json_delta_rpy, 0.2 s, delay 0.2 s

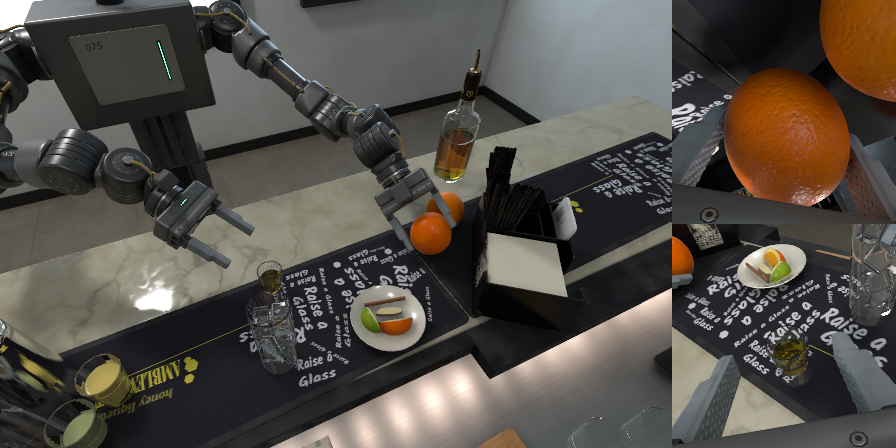R 733 101 122, 61 63 -47, 72 -69 0, 70. L 805 462 63, 84 17 -52, 21 78 59, 83. Camera 1204 88 614, -64 28 -71, 40 92 -1

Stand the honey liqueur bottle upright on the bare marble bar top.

{"left": {"position": {"x": -2.6, "y": 3.0, "z": -4.1}, "rotation": {"roll": -2.2, "pitch": -1.6, "yaw": 1.0}, "grip": 0.72}}
